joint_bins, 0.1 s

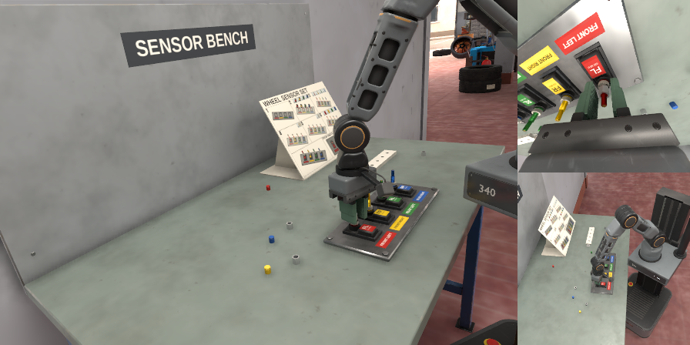R joints 29 37 118 0 24 -132, 401 -188 56, 0 0 -100, 97 24 0, 23. Torso joints 545. Base. Camera 794 404 435, -28 -90 -34, -93 34 -13

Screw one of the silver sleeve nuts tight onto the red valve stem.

128 128 128 128 128 128 0 128 128 128 128
